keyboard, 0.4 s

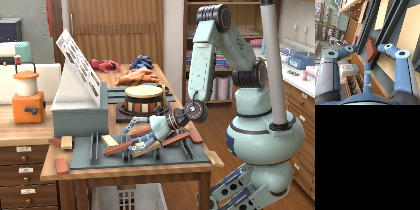R -91 561 1379, -89 45 11, 44 89 -7, 56, tips 0 -36 146, 32 18 147, -31 18 147. Base. Camera 633, 0 30 95, 100 0 0

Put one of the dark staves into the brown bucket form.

> d1 r9
